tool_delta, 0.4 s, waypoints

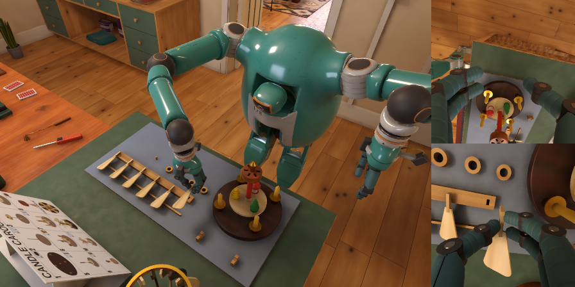R -73 736 562, 8 100 0, 93 -8 -36, 3, tips 0 -11 146, 12 8 146, -12 10 147. L 357 544 427, 0 100 0, -43 0 -90, 50, tips 0 34 145, 12 -33 147, -12 -33 147. Base. Camera 850, 0 69 72, 100 0 0

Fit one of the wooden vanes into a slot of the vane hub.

R514604402503502452497t500511495i500493497m500490496 L500500500500500500501t500500500i500499500m500499500 B500500500
